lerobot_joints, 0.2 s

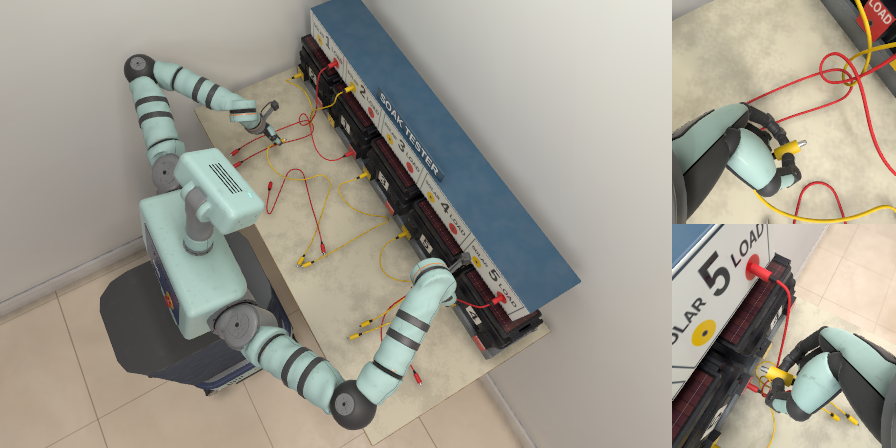R joints 129 93 -89 96 -115 107 -79, 588 -351 235, 42 52 -74, 0 -82 -57, 3, tips 14 26 91, 16 45 93, 6 38 52. L joints 132 111 -115 141 -117 75 -42, 449 283 66, 38 -63 -68, -4 -74 67, 2, tips 14 -28 90, 17 -47 91, 5 -38 53. Torso joints 110. Base. Camera 207 -456 1265, 20 32 -93, 87 -49 2
{"right_j1.pos": 129.2, "right_j2.pos": 92.9, "right_j3.pos": -88.6, "right_j4.pos": 96.0, "right_j5.pos": -115.4, "right_j6.pos": 107.2, "right_j7.pos": -79.3, "right_grip.pos": 4, "right_thumb_x.pos": 14.5, "right_thumb_y.pos": 26.1, "right_thumb_z.pos": 90.8, "right_index_x.pos": 15.7, "right_index_y.pos": 45.2, "right_index_z.pos": 92.8, "right_middle_x.pos": 5.7, "right_middle_y.pos": 38.0, "right_middle_z.pos": 51.5, "left_j1.pos": 131.8, "left_j2.pos": 110.9, "left_j3.pos": -114.9, "left_j4.pos": 140.8, "left_j5.pos": -117.1, "left_j6.pos": 75.0, "left_j7.pos": -41.7, "left_grip.pos": 3, "left_thumb_x.pos": 13.8, "left_thumb_y.pos": -27.7, "left_thumb_z.pos": 89.7, "left_index_x.pos": 17.3, "left_index_y.pos": -47.0, "left_index_z.pos": 91.4, "left_middle_x.pos": 5.2, "left_middle_y.pos": -38.3, "left_middle_z.pos": 52.7, "t1.pos": 109.7, "forward.pos": 0.0, "left.pos": 0.0, "turn_left.pos": 0.0}

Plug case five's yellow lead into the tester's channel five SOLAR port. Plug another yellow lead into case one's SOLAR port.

{"right_j1.pos": 128.8, "right_j2.pos": 90.0, "right_j3.pos": -89.0, "right_j4.pos": 92.0, "right_j5.pos": -115.8, "right_j6.pos": 107.6, "right_j7.pos": -79.3, "right_grip.pos": 0, "right_thumb_x.pos": 16.6, "right_thumb_y.pos": 40.0, "right_thumb_z.pos": 84.5, "right_index_x.pos": 18.5, "right_index_y.pos": 31.3, "right_index_z.pos": 83.6, "right_middle_x.pos": 5.7, "right_middle_y.pos": 37.9, "right_middle_z.pos": 51.6, "left_j1.pos": 132.1, "left_j2.pos": 106.9, "left_j3.pos": -113.9, "left_j4.pos": 137.4, "left_j5.pos": -115.3, "left_j6.pos": 76.9, "left_j7.pos": -38.9, "left_grip.pos": 0, "left_thumb_x.pos": 15.6, "left_thumb_y.pos": -37.3, "left_thumb_z.pos": 85.5, "left_index_x.pos": 17.5, "left_index_y.pos": -37.0, "left_index_z.pos": 85.2, "left_middle_x.pos": 5.2, "left_middle_y.pos": -38.3, "left_middle_z.pos": 52.8, "t1.pos": 109.7, "forward.pos": 0.0, "left.pos": 0.0, "turn_left.pos": 0.0}
